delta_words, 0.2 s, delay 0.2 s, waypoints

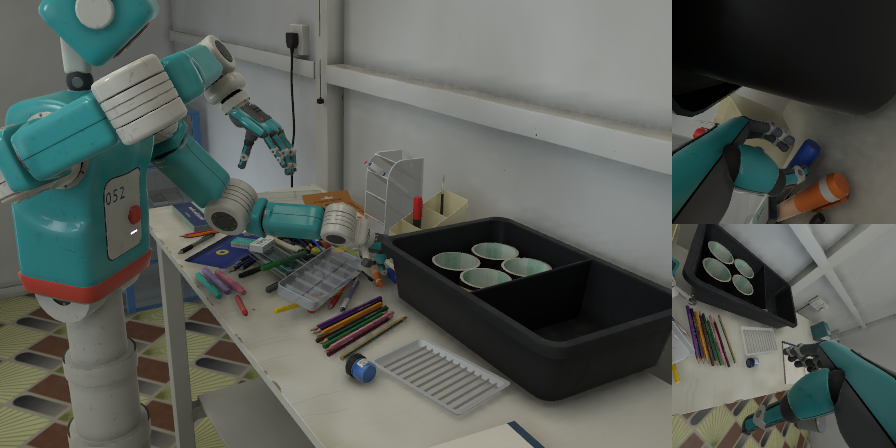R -100 249 939, 0 100 0, 96 0 -29, 63, tips 10 -8 81, 14 69 82, 3 70 83, -8 70 80, -19 69 68. L 112 518 1179, 23 94 25, -90 30 -32, 21, tips 10 -15 82, 15 -46 83, 4 -46 82, -6 -27 43, -14 -26 39. Camera 541, 0 34 94, 100 0 0

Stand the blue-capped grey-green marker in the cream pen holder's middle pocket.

R right 0 tipaway 0 L left 2 down 9 near 1 tipnear 1 tipleft 2 open 1t500501500i500499500m500500500r500500500l499500500
